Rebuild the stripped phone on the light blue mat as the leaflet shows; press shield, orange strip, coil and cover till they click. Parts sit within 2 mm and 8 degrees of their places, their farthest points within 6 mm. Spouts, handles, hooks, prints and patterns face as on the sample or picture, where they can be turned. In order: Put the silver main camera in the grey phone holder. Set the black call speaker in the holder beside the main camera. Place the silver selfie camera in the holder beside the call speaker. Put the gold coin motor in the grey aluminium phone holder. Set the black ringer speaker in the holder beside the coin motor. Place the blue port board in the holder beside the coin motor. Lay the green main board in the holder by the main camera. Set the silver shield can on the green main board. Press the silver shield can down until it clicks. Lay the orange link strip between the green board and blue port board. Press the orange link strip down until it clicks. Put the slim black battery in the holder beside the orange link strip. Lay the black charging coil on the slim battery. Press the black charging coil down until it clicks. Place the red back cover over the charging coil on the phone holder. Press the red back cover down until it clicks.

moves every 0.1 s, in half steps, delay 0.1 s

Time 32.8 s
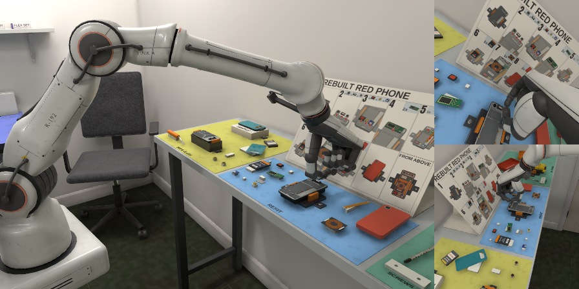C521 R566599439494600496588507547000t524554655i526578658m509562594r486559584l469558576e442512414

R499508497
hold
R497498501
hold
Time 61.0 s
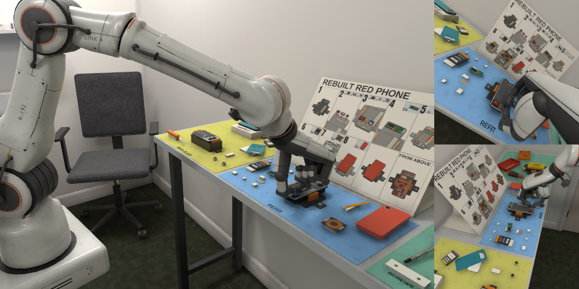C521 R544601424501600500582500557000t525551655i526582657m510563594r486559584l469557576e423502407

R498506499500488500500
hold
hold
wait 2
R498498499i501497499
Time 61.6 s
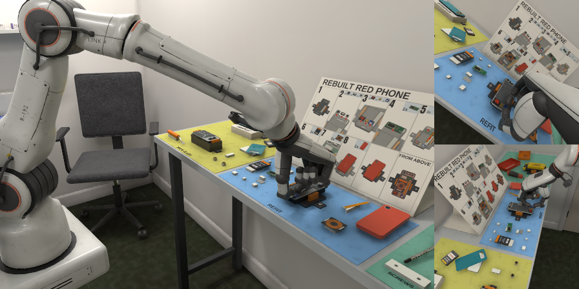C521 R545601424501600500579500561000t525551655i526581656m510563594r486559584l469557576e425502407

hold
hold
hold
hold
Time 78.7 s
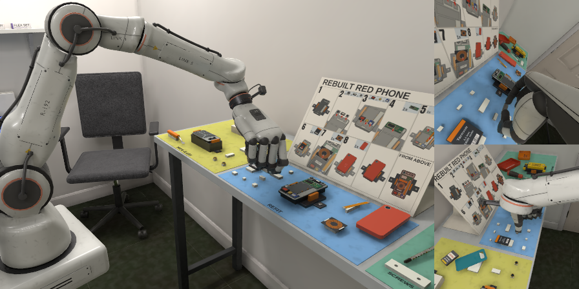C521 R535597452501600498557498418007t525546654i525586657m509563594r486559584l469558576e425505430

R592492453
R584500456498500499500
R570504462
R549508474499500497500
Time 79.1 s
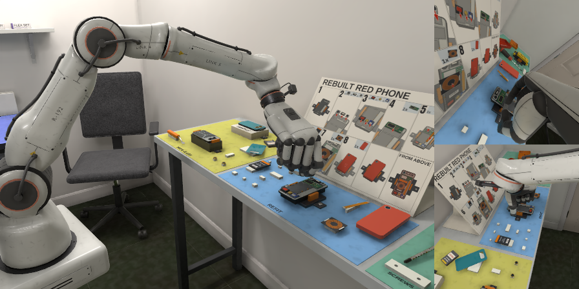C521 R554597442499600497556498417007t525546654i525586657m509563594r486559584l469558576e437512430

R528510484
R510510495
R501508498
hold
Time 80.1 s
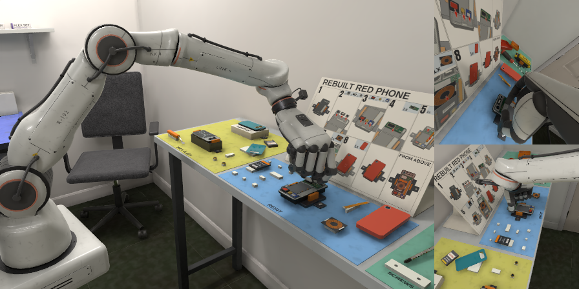C521 R557600441500600496556497417007t525546654i525586657m509563594r486559584l469558576e440514430

R498506499
Rt500502499
Rt500501500i500499500
Rt500499500i500501500
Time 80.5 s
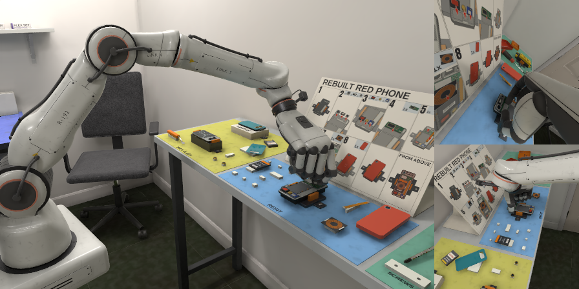C521 R557601441500600496556497417007t525546654i525586657m509563594r486559584l469558576e440514430

Rt500498500i500502500
Rt500497500i500503500
Rt500499500m500499504r500499503l500499502
Rm500499507r500497505l501498506
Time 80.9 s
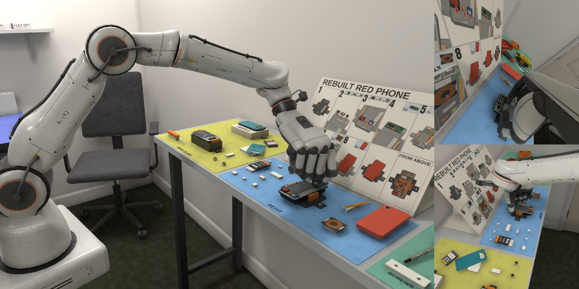C521 R557601441500600496556497417010t524544655i525588657m509563594r486559584l469558576e440514430

Rm500500508
Rm500500507r500498504l501499505
Rm500500503r500500503
Rm500500502r500500503l501500503
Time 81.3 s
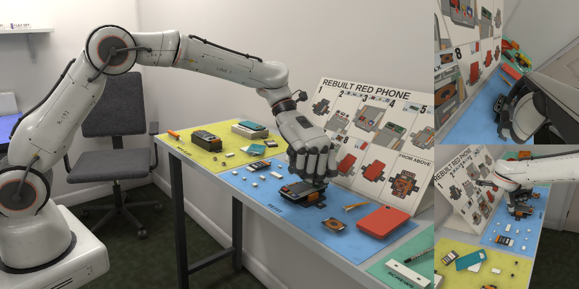C521 R557601441500600496556497417010t524545655i525589657m509562603r486556590l469555582e440514430

Rm500500501
R498496499m500500502r500501502
R498494499r500501502
R498490499
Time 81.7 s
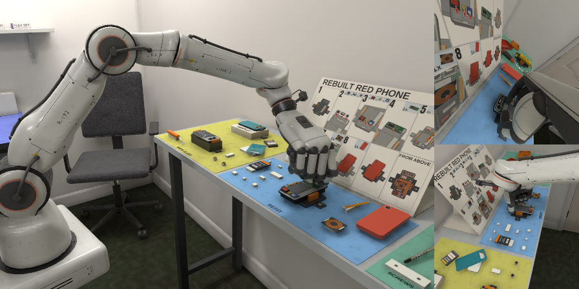C521 R557600441500600496556497417010t524545655i525589657m509562605r486557593l470555585e440514430

R498488499t500503500i500497500
R498490499t500505500i500495500
R496492499499500497500i500495500
Rt500503500i501494500
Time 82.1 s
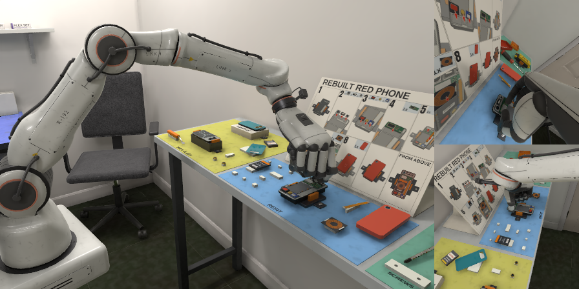C521 R557599441501600496556496417004t525549654i525585657m509562606r486557594l470555585e440514430

R494498500499500497500t500502500
R496502501499500497500t500502500
R496502501t500503500
R496500499501500498500t500500499i500498499m500500499
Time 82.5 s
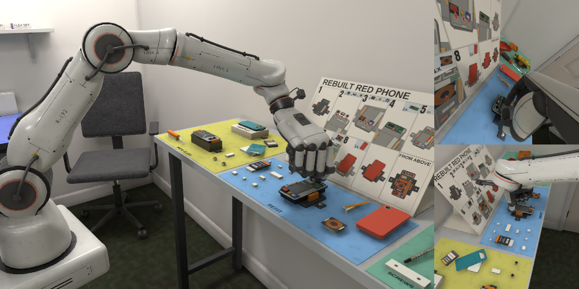C521 R556599441502600495556495418000t525551655i526581657m509562606r486557594l470555585e439513430

Rt500502499i500496498m500500497r500500497l500500497
R498498499t500499500i500499499m499500500r500499500l500500499
Rt500502499i500498499m500500499r500500499l500500499
Rt500501501i500502501m500500502r500500502l500500502
Rt500501500i500499500m500500501r500501500l501500501
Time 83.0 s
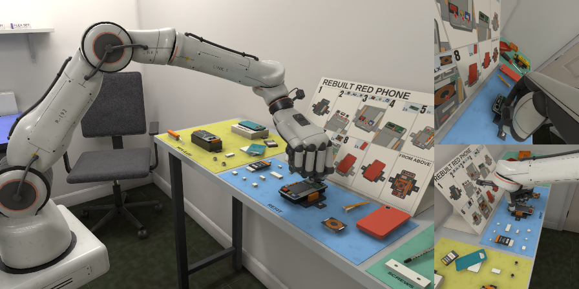C521 R556599441503600496556495417000t525553654i526579656m509562605r486557593l469555584e438513430

Rt500501501i500501501r500500501
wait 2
R498500499
R498502499
R498504499
R498504499
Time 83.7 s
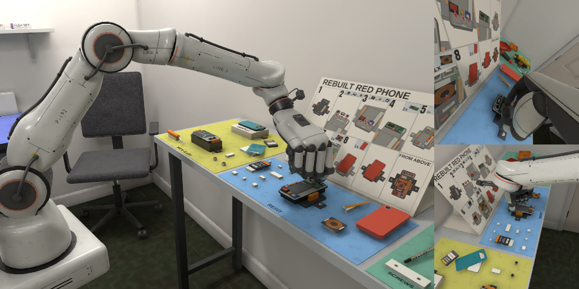C521 R556600441503600496556495417000t525553655i526580657m509562605r486557594l470555585e439513430

R498502499
R498502499
R498504499i499501500
R498506499
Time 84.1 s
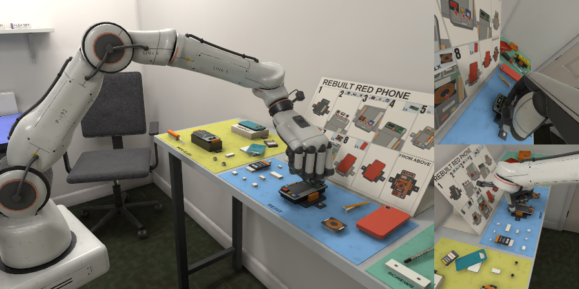C521 R556600441503600496556495417000t525553655i526579656m509562605r486557594l470555585e439513430

R498506499
hold
Ri499501501
hold
Rt500499501i499501502
R498508499
R498510499
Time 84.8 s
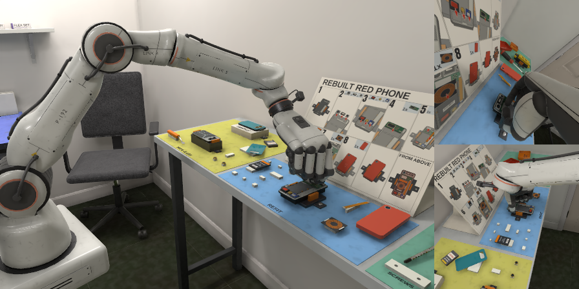C521 R556600441503600496556495418000t524554654i526580656m509562605r486557594l470555585e439513430

R498514499
R498518499i500502502m499500500
R498522499
R498524499i500502503
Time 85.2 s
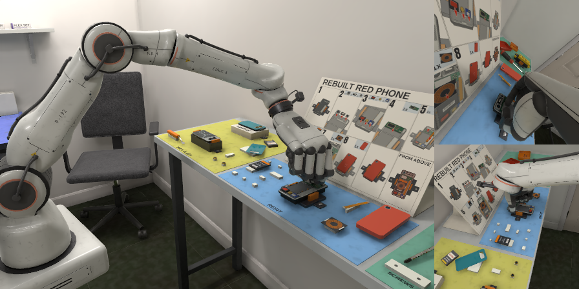C521 R556601441504600496556494417000t524553654i526580656m508562605r486557594l470555585e439513430

hold
Rt500499501i499502502
Rt501502500i500499500m500500498r500501498l500500499
Rt501503499i500498499m501500495r500500496l500500496
Rt501504499i500497499r500500496l501500496
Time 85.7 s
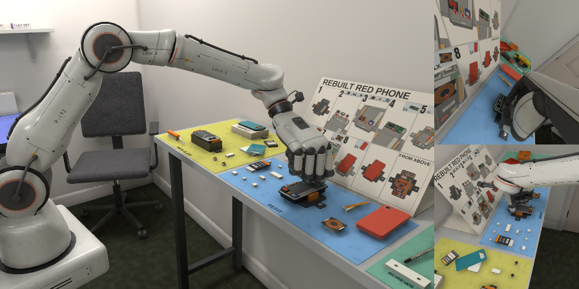C521 R556601441504600496556495417000t524554653i527579655m509562603r486557592l470555583e439513430

R498516499t501504499i500496499m500500495r500500496l501501496
R499508497i500497500m500500496r500500496l501501496
R499498497m500500496r500500496
R499490497i500500501m500500496r500501496l500501497
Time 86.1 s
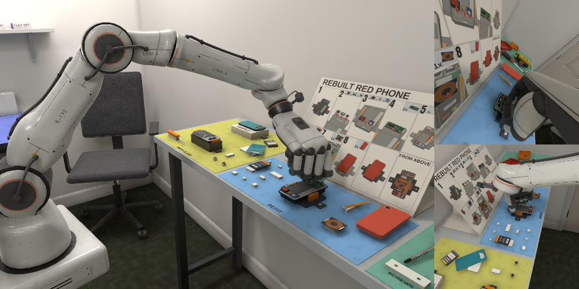C521 R556601441503600496556495418000t524556652i527575654m509562597r486557587l470556578e439513430

R499482497t501502500m500500496r500501496l500501497
R499478496t500495502i499506502m500500509r500500507l500499506
R509478480500506500500i499506502
R522482461500514500500
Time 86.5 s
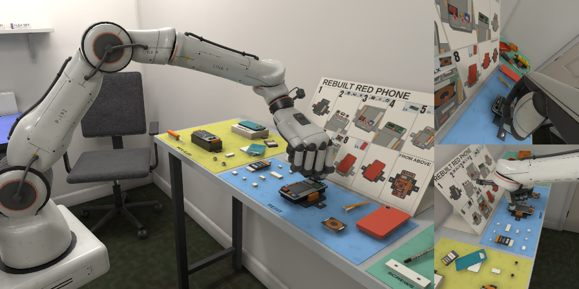C521 R557597439503600496555495417000t524553654i526580656m509561602r486557590l470556581e439513430

R539490435500522500500r499500503l500500503
R549496417500528500500
R549504417500532500500
R541508429498530499500
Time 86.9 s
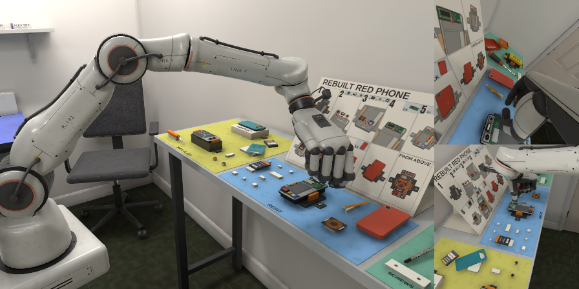C521 R567597423501600496537496407000t524551654i526582656m509562605r486557593l469556584e450522427

R526514454498524499500
R511518479499514497500
R502516494499508497500
R498508499498504499500
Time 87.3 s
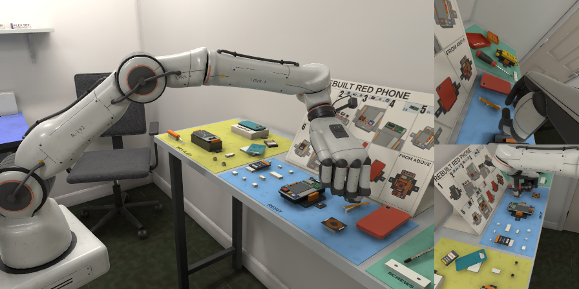C521 R571600417501600495525495403000t524551654i526582656m509562605r486557593l469556584e457529426

R497504501
hold
hold
hold
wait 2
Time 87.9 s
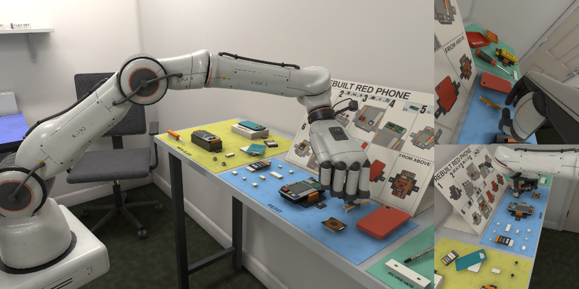C521 R571601417501600495524494403000t524551654i526582656m509562605r486557593l469556584e457530427

hold
hold
R497496501
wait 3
R513504511499500504500
R529508520497500508500
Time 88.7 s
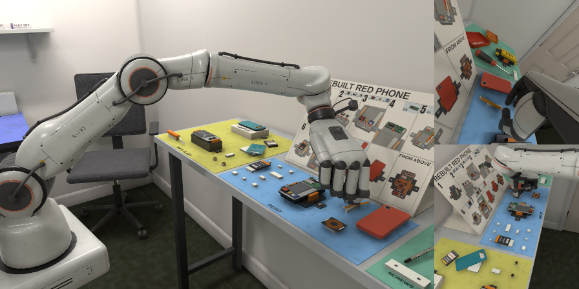C521 R571601417501600495524494403000t524551654i526582656m509562605r486557593l469556584e459532427

R532516523497500509500
R523518518496500507500
R513516511
R503510505499500502500
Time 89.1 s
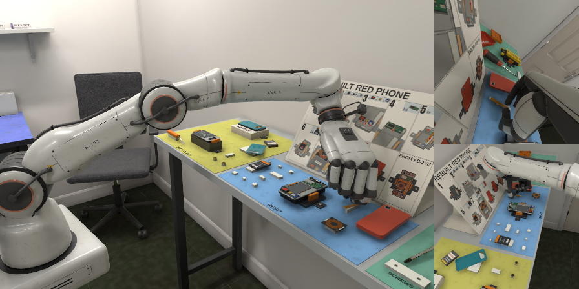C521 R577604422495600492524493403000t524551654i526582656m509562605r486557593l469556584e467549431

R496502499
R494500498
R493498496
R489498494
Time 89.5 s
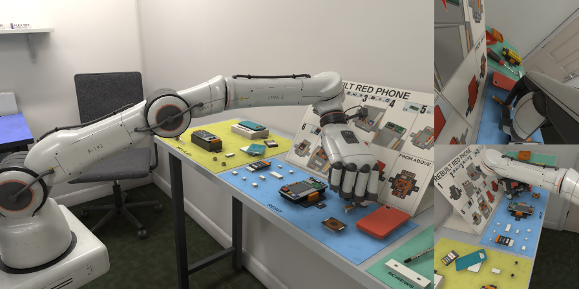C521 R577606421494599492524493403000t524551654i526582656m509562605r486557593l469556584e467549431

R485498493
R485498493
R487496494
R487498494
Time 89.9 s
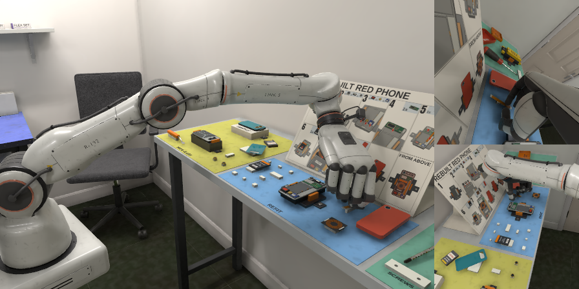C521 R574606420494600492524494403000t524551654i526582656m509562605r486557593l469556584e465543430

R489498494
hold
hold
R496498499
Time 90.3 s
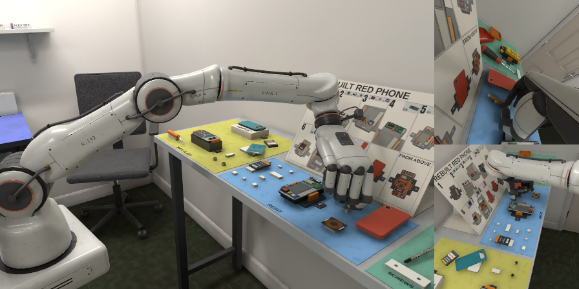C521 R573606419494600492524494403000t524551654i526582656m509562605r486557593l469556584e464541429

hold
hold
R498498499
hold
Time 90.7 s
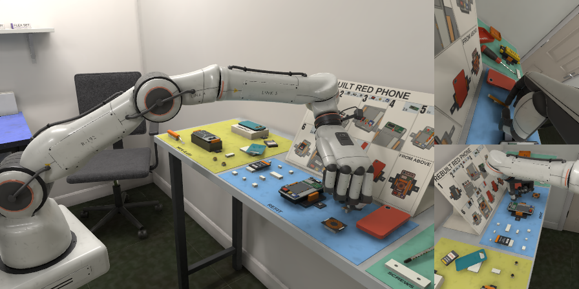C521 R573606419494600492524494403000t524551654i526582656m509562605r486557593l469556584e463540429

hold
R498500499
hold
R496500499
R492500497i500500501
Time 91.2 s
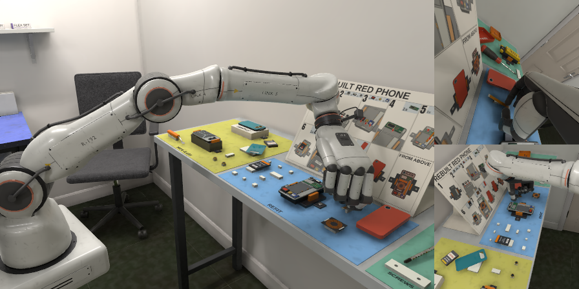C521 R573606419494600492524493403000t524551654i526582656m509562605r486557593l469556584e463540429

R489500494
R487498494i499500501
R487498494
R491500495i499501501
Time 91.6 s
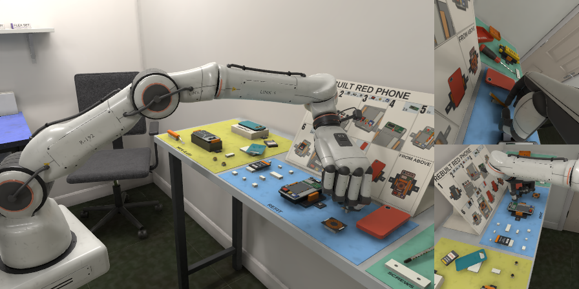C521 R571606418494600492524493403000t524551654i526581656m509562605r486557593l469556584e462537428

R493500496
hold
Ri499502502
hold
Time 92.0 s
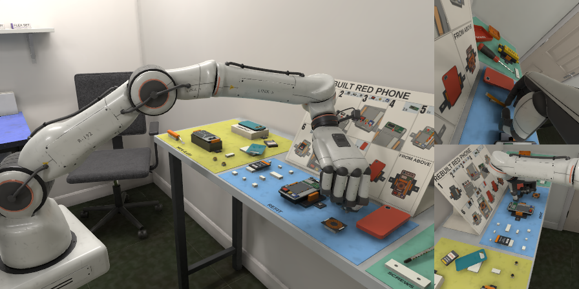C521 R570606417494600492524493403000t524551654i526581656m509562605r486557593l469556584e461536428

hold
R496500499
Ri499503502
hold
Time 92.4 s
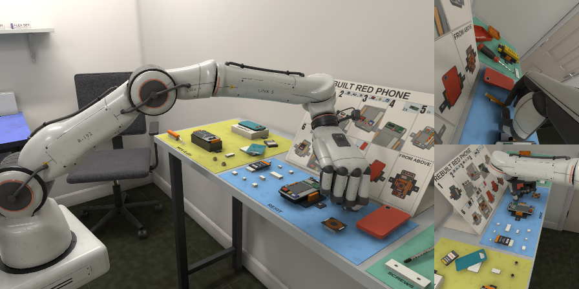C521 R570606417494600492524493403000t524551654i526581656m509562605r486557593l469556584e461536428

hold
hold
hold
R498498499
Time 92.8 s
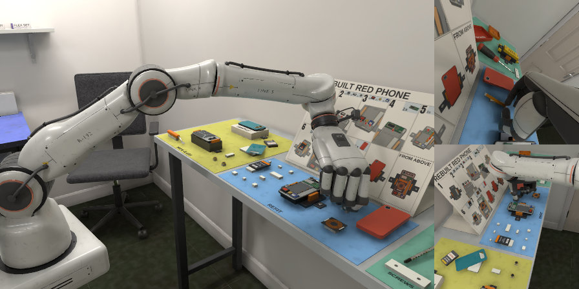C521 R570606417494600492524493403000t524551654i526581657m509562605r486557593l469556584e461536428

R498494499501500498500
R497494495505500485500
R496492492508500471500
R494492494509498467500
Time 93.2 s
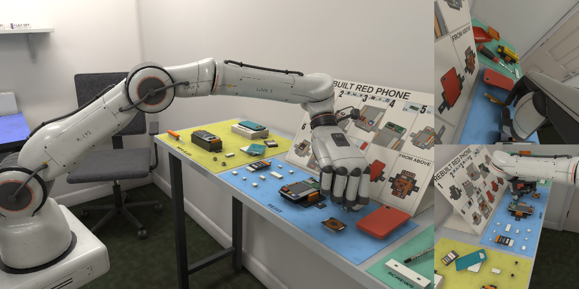C521 R571605417501600494524494403000t524551654i525583658m509562605r486557593l469556584e456528426

R495492496510498472500i500499499
R497494497507500479500
R499494497504500487500
Ri500499499
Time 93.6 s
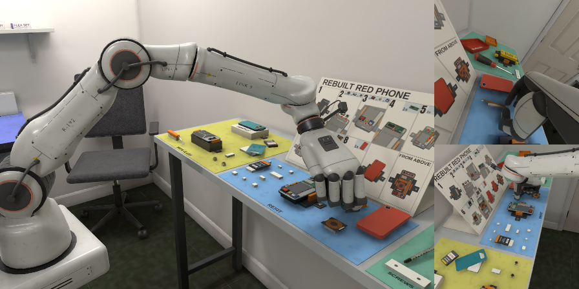C521 R571604416520598499524495403000t524551654i525583657m509562605r486557593l469556584e448519424

hold
hold
hold
hold
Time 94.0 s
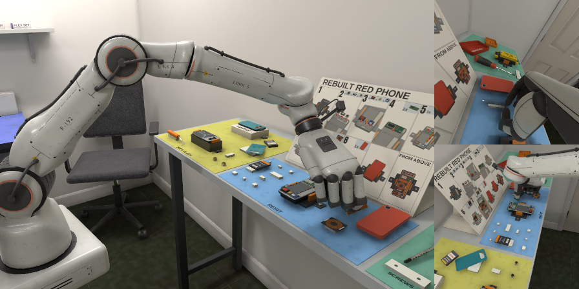C521 R572604416521598500524495403000t524551654i526582657m509562605r486557593l469556584e448519424

hold
hold
hold
hold
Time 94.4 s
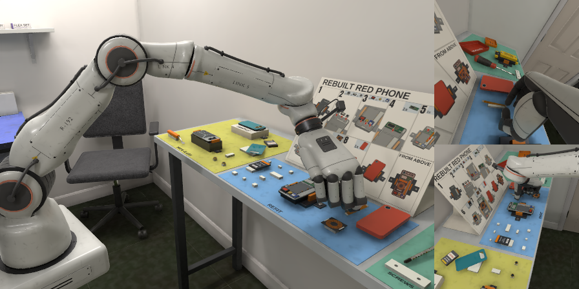C521 R572604416521598500524495403000t524551654i526582657m509562605r486557593l469556584e448519424

hold
hold
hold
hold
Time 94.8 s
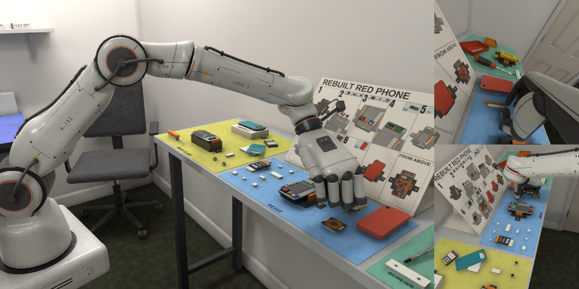C521 R572604416521598500524495403000t524551654i526582657m509562605r486557593l469556584e448519424

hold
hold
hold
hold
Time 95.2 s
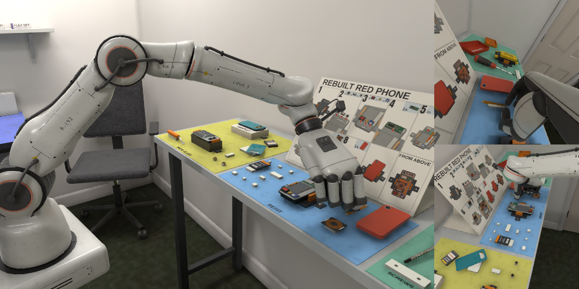C521 R572604416521598500524495403000t524551654i526582657m509562605r486557593l469556584e448519424

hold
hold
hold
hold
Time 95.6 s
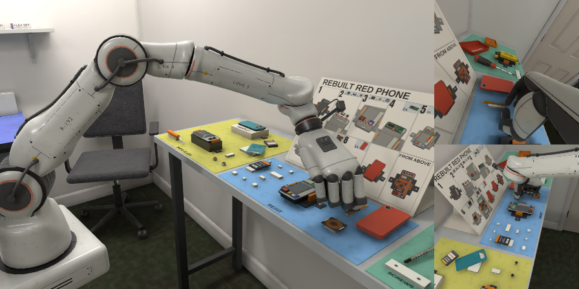C521 R572604416521598500524495403000t524551654i526582657m509562605r486557593l469556584e448519424

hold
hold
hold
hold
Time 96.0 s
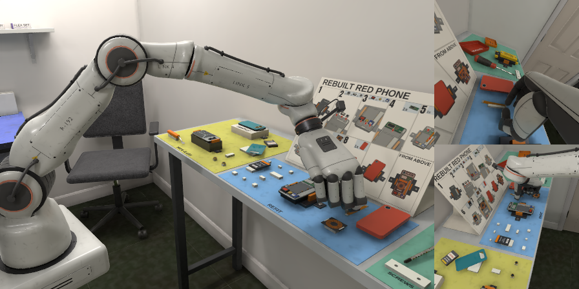C521 R572604416521598500524495403000t524551654i526582657m509562605r486557593l469556584e448519424

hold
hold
R503498499503508499500t500497500i500503500
R505500497504516499500
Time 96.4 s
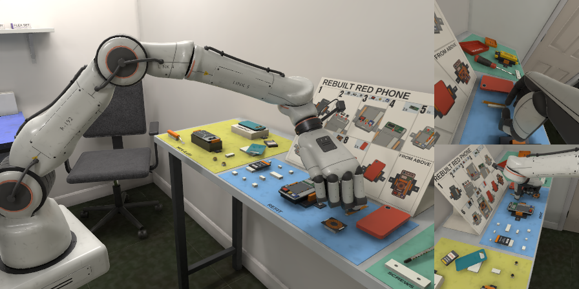C521 R572604416521598500522496402000t524551654i526582657m509562605r486557593l469556584e449520424

R506502496504516501500t500498500i500502500
R505502497502510501500
R503506499
R498514499
